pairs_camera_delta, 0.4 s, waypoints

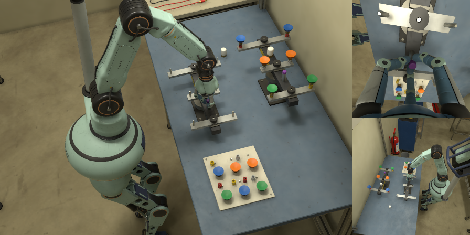R 132 -67 1919, 9 62 78, 98 6 -17, 10, tips 0 -11 145, 14 4 145, -13 5 145. Base. Camera 1597, -9 -62 -78

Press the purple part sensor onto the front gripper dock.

position x=+0 y=+0 z=-1 rotation rx=+0.0 ry=+0.0 rz=+0.0 grip=+12 thumb thumb_x=+0 thumb_y=-9 thumb_z=+1 index index_x=+7 index_y=+5 index_z=+1 middle middle_x=-7 middle_y=+5 middle_z=+1 | base forward=+0 left=+0 turn_left=+0.0
